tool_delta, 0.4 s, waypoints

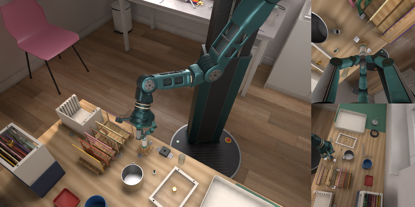R -55 821 539, 1 100 0, 31 0 95, 16, tips 0 -17 151, 13 8 151, -14 8 152. Base. Camera 959, 0 76 65, 100 0 0

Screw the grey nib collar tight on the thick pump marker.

R500499500501501566485t500516491i480488487m521488487 B500500500
